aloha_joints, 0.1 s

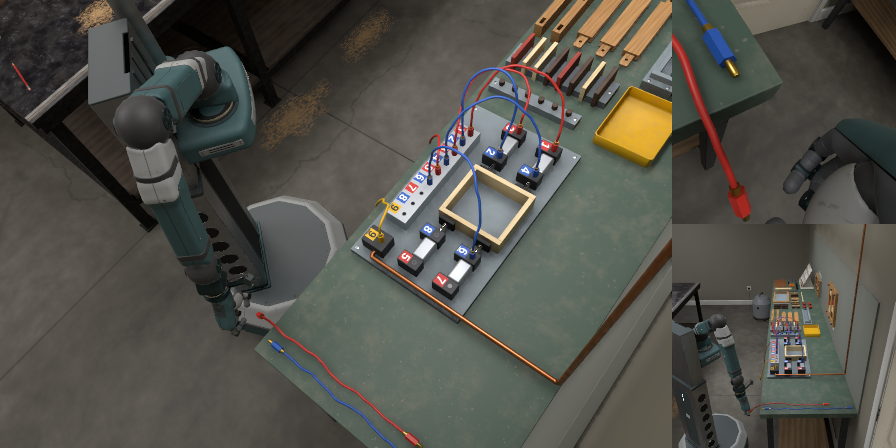R joints 101 51 112 6 24, 2 -449 802, 31 33 -89, -47 -76 -44, 14, tips 17 27 107, 17 67 108, 6 44 74. Torso joints 694. Base. Camera 326 -1014 2100, -3 50 -87, 96 -22 -16
[1.760, 0.885, 1.947, 0.109, 0.415, 0.14, 0.017, 0.027, 0.107, 0.017, 0.067, 0.108, 0.006, 0.044, 0.074, 0.694, 0.000, 0.000, 0.000]

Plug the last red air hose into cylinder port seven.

[1.760, 0.885, 1.946, 0.109, 0.414, 0.14, 0.017, 0.026, 0.107, 0.017, 0.067, 0.108, 0.006, 0.044, 0.074, 0.694, 0.000, 0.000, 0.000]
